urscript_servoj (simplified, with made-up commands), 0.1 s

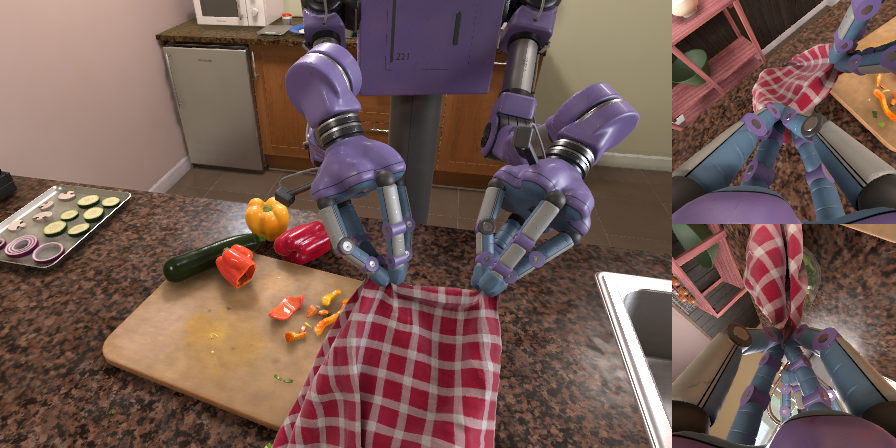R joints 47 -3 86 53 -114 -80, 808 -150 224, 60 32 -73, -55 83 -8, 4, tips 0 -14 179, 11 2 178, 0 9 180, -8 0 182. L joints 44 -15 79 50 -91 112, 824 -23 224, 60 -60 -53, -43 -80 42, 0, tips 0 5 181, 11 -1 184, 0 -8 183, -13 4 181. Camera 1240 -206 618, -81 -2 -59, -1 100 -2
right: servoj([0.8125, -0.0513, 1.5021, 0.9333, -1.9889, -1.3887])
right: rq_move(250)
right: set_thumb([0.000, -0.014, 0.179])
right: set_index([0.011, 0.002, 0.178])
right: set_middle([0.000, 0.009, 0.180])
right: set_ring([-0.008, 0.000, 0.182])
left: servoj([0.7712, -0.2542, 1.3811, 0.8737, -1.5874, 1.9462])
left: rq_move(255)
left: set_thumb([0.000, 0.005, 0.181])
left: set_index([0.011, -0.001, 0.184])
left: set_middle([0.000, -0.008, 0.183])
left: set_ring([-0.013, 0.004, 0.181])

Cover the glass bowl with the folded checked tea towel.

right: servoj([0.7528, -0.0490, 1.5151, 0.9747, -2.0287, -1.3553])
right: rq_move(255)
right: set_thumb([0.000, 0.016, 0.157])
right: set_index([-0.031, 0.000, 0.144])
right: set_middle([0.001, -0.034, 0.142])
right: set_ring([0.041, 0.000, 0.141])
left: servoj([0.7340, -0.2379, 1.3720, 0.9336, -1.6586, 1.9898])
left: set_thumb([0.000, -0.029, 0.155])
left: set_index([-0.042, 0.000, 0.140])
left: set_middle([0.000, 0.044, 0.141])
left: set_ring([0.033, 0.000, 0.142])
